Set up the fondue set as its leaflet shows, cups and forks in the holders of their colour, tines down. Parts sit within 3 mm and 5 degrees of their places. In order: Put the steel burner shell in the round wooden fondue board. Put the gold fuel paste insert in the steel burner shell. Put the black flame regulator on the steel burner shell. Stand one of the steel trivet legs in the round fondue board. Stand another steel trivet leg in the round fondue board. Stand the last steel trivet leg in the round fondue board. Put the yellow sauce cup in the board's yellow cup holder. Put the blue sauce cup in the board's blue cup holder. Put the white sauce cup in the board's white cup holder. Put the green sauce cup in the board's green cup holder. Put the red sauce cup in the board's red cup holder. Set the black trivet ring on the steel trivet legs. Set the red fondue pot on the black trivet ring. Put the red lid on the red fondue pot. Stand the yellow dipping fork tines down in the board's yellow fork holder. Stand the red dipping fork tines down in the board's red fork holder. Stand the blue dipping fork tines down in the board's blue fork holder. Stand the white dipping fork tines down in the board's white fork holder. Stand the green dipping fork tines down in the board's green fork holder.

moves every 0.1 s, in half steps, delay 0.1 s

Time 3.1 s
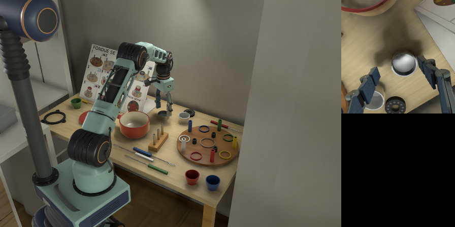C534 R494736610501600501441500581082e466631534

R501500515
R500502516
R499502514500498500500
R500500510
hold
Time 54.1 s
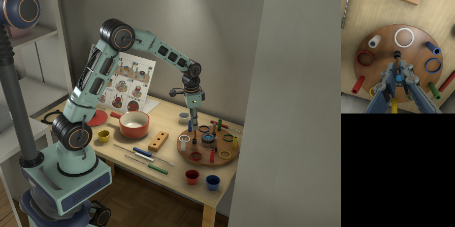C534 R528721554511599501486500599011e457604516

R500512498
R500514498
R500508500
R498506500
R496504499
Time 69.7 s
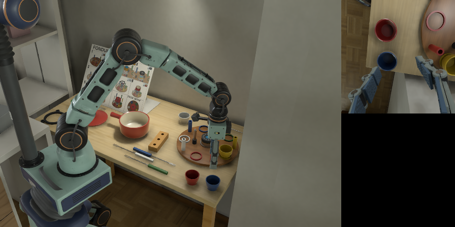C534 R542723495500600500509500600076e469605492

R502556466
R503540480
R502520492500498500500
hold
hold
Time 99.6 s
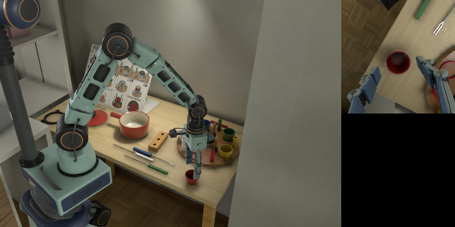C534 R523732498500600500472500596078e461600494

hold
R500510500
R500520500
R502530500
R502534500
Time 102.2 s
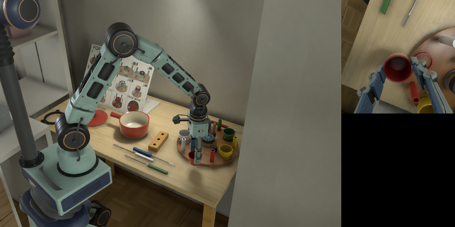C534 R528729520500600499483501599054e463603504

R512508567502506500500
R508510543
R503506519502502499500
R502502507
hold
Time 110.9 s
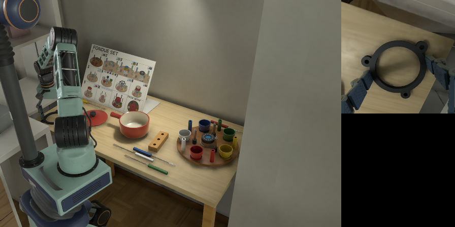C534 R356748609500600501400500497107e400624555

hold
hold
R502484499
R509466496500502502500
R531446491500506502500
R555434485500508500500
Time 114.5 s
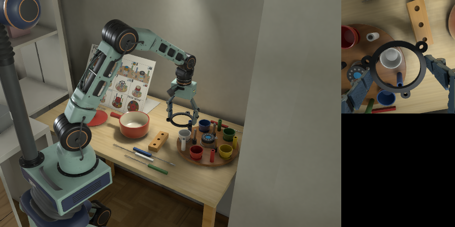C534 R520718562499600501412499548107e464607512

R600506469500508498500
R589508475500506498500
R568510482
R544512488
R520506495
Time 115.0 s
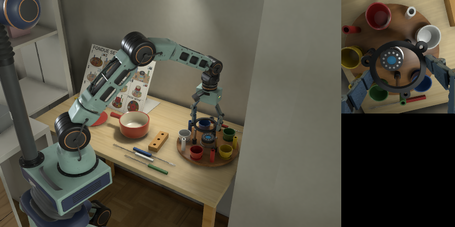C534 R543721555499600501415499553107e476616512

hold
R500498500
hold
hold
R497498495500502500500
R496498493498504500500
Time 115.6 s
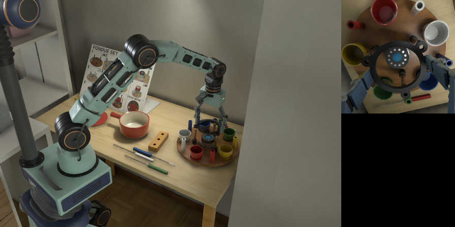C534 R545722555500600501415500553107e476616512

R498500493
hold
R498504500
R498508500
R500512500
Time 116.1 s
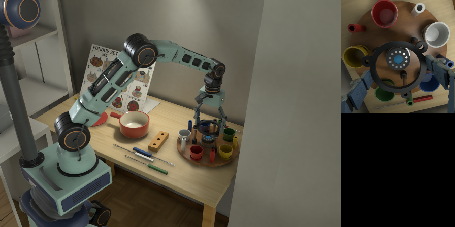C534 R544722554500600500416500554107e476616512

R500512500
R500510500
R500508500
hold
hold
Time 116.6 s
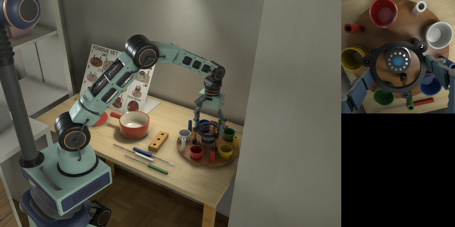C534 R544725554500600500416500554107e477617513

R500502500500500498511
hold
R500502500500500500500
hold
hold
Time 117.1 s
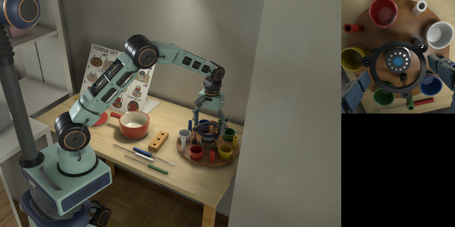C534 R544725554501600500416500554118e477617513

hold
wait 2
R498484501500502500500
R491470504500504500500
R465466516500508500500
R435472531500512500489
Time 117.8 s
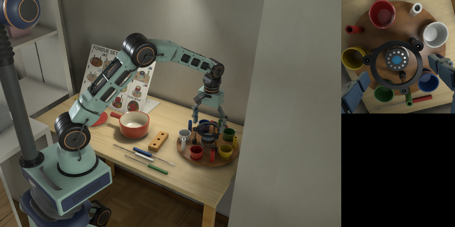C534 R541720555501600500418500557118e473614513

R415480543500514500500
R409488543500516500473
R407496543500518502500
R404496544500518502476
R404498544500516502500
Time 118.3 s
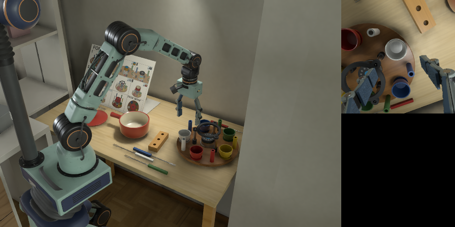C534 R517717567501600500428501569085e459605516

R406498545500516502473
R406498545500516502500
R404500546500516502475
R404500546500516500500
R406500547500518500476
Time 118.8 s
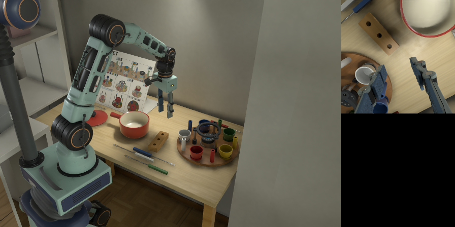C534 R491717579501600500439501579043e447601519

R404502546500518502500
R406504545501516502491
R407504543501516502500
R407504543500516502500
R411510544500516500500
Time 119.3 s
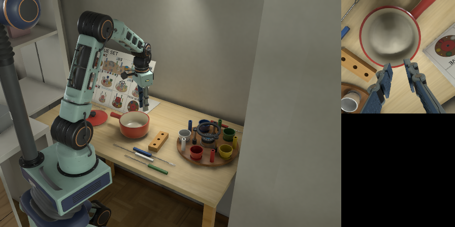C534 R465718591501600499453501588028e437600524

R420516540500514500500
R446520526501508502500
R472524514501504502500
R488516505
R498506501
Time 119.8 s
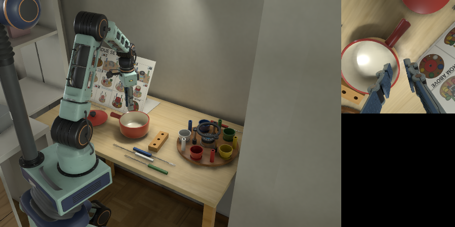C534 R453723597500600500460501591028e434602529

R500500500
hold
R500502500
R500514498
R500528498500498500500
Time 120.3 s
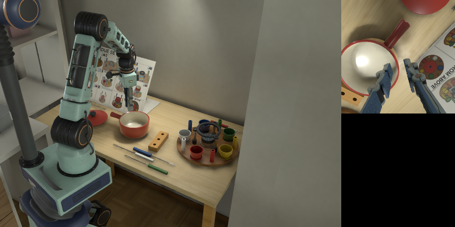C534 R452724597500600500459500591028e434602529

R500542498
R500550498
R500544498
R500530500
R500514500
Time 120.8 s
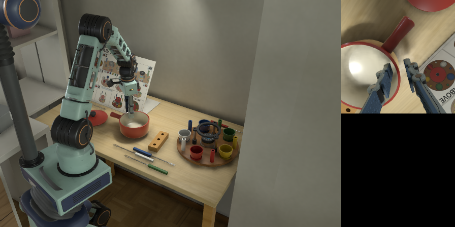C534 R453735597500600500459500591028e436606534

hold
hold
R500498500500500500472
hold
hold
hold
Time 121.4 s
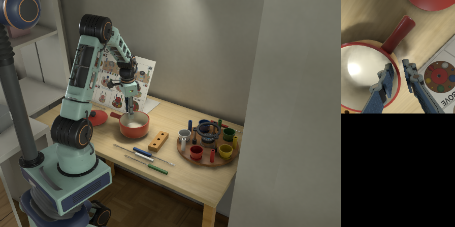C534 R453735597500600500459500591010e436606535

hold
R498500501
hold
hold
R500484502
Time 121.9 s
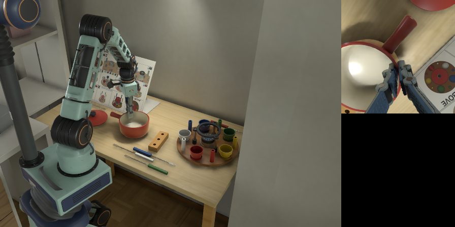C534 R453735597500600499458501591005e436606535

R502466499502498500500
R517450488500488500500
R535446476496474499500
R549442469497466497500
R552444465497464497500
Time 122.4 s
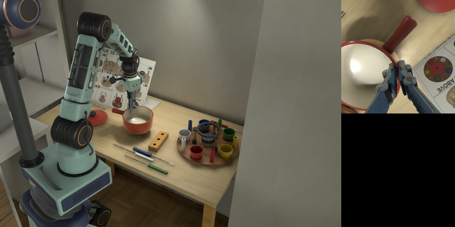C534 R459724593501600500444500583005e437601526

R555446462496464499500
R554452464496464499500
R557456463497464497500
R562458460497462495500
R562466460497464497500
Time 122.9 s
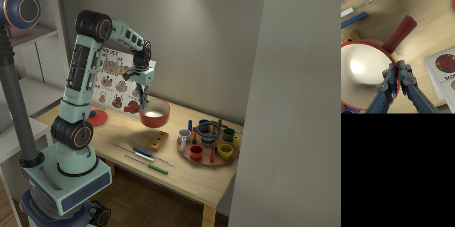C534 R474712583502600500419502558005e439597516

R564468458497464497500
R562472458497464497500
R564476458497462495500
R566480457497464495500
R566484457497464495500
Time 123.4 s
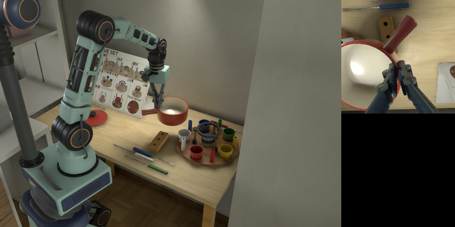C534 R492706571503600499404503527005e442596509

R566486457497464495500
R567490455497462495500
R565494454499464496500
R567498455500464494500
R567502455500464494500e528506480
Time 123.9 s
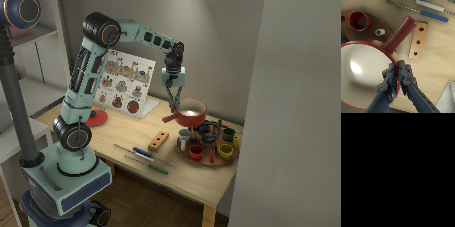C534 R510704559504600500400504492005e448597505

R566504457500464494500
R564504458501466494500
R559506461500468494500
R547506468499478496500
R534504478499490496500
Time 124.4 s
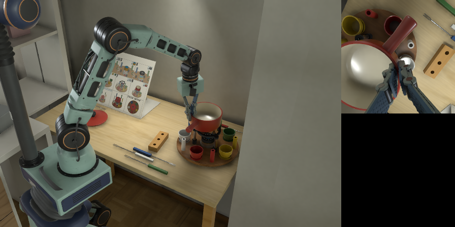C534 R526707549506600502407506463005e457600501

R517500490501498496500
hold
hold
hold
R500500498497498497500
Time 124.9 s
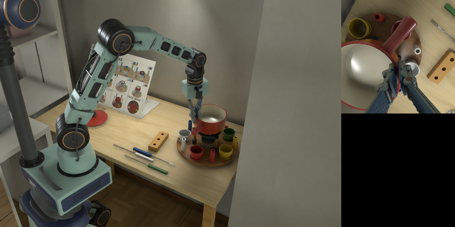C534 R528708547506600502408507462005e458600501

R502504499493496496500
R502508500
R500506502
R500506500
R500508500
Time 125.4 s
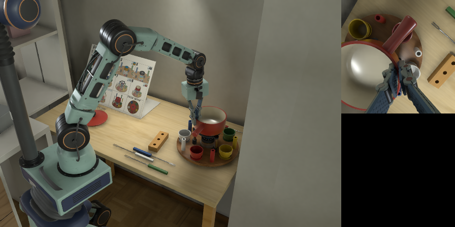C534 R528710547507600499408506461005e459601503

R500508500
R500504500
hold
hold
R500502500500500500516
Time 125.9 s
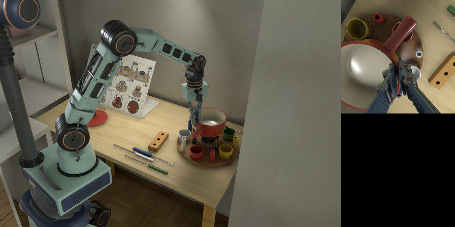C534 R528712547507600499408506461005e460601503

hold
hold
hold
hold
hold
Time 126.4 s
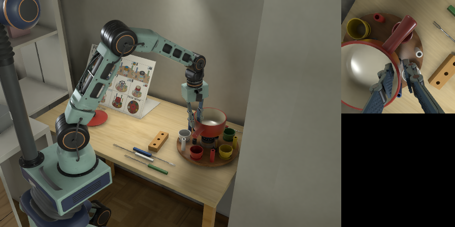C534 R528712547507600499408506461022e460602503

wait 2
R500484500
R498466500
R492446498500502500500
R480440499500504500500
R451442508500508500500
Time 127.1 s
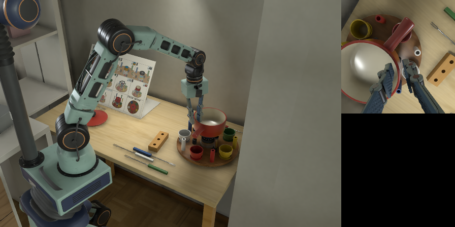C534 R527704547507600499408506462022e455599501

R421452520500510502500
R406466528500512502500
R403476534500514502504
R400484539499514504500
R401488541499512504506
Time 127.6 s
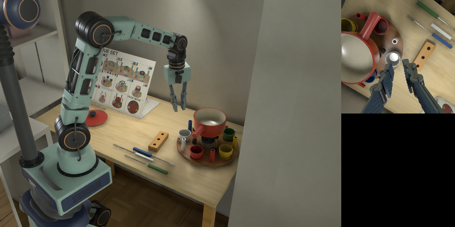C534 R505693553507600498404506472026e439592499

R401494543501512502500
R403498542501514502503
R403500544501514502500
R404502544501512502503
R404506544501512504500
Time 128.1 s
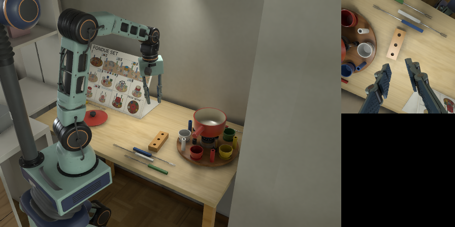C534 R478692565506600499401505484035e429590498

R404510546501512504504
R404512546500512502500
R402514548501512502503
R405518549501514502500
R407520549501514502503
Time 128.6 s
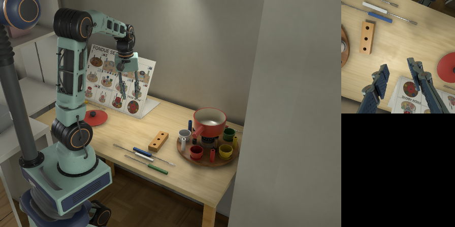C534 R452695578504600498400504496044e427591502

R407524549501512502500
R407528549501512502503
R412534548501512502500
R414538549503514503500
R416544547503514503500
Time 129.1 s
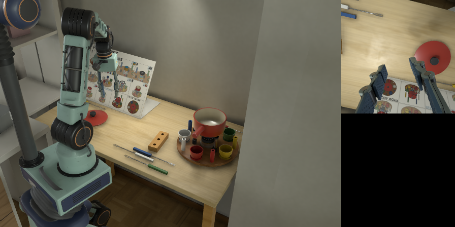C534 R428703591503600498400503508050e429594515

R421550546501512502500
R426564548501512502500
R437572544503512503500
R453578538504512501500
R468580531502510500500
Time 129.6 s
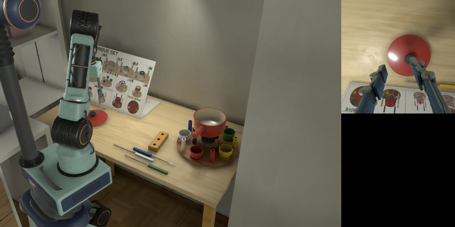C534 R408719603502600499402502520050e427604534

R483566520502506500500
R495546511
R501522504
hold
hold
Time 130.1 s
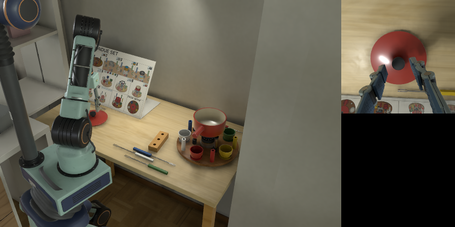C534 R405732607502600500403502524050e426609542

hold
R502516500501500502500e513508507
R503534503501502504500
R503540503
R500532502
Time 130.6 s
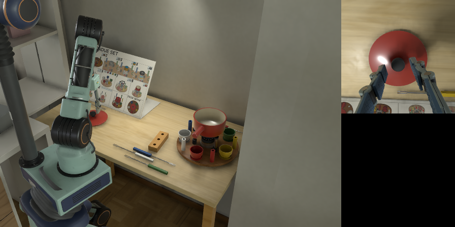C534 R405737608500600500403500524050e428612544

R498520500
hold
hold
R500498500500500500470
hold
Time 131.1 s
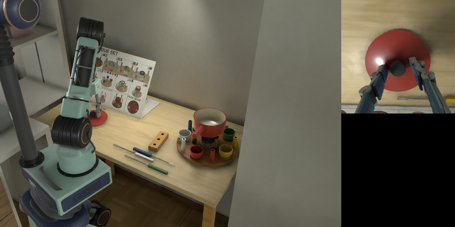C534 R405740608500600500403500524050e428613546

R502500500
hold
hold
hold
hold
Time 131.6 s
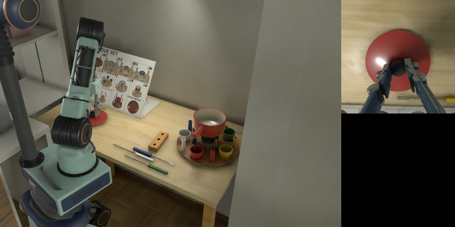C534 R405740608500600500403500524028e428613546

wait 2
R504484499
R509466496
R523440491500504500500
R537424484500506500500
R555414479500506500500
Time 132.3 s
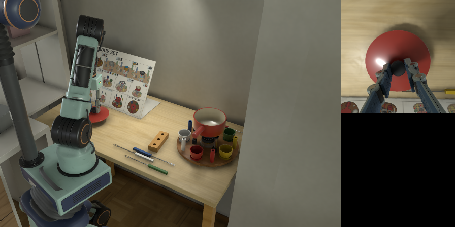C534 R410729606500600501404500527028e430607538

R562420474500506500500
R571430472500506500500
R578434470498506500500
R582440467498506500500
R587446466500506500500
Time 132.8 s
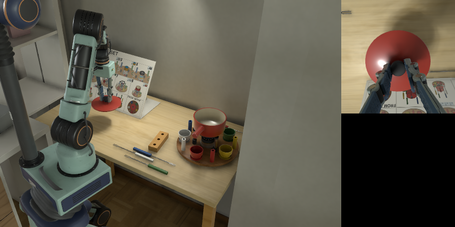C534 R430710598499600501405499532028e433597521

R591452465500506500500
R593456465498506500500
R594462463498508500500
R594468462499508498500
R594470463500506498500
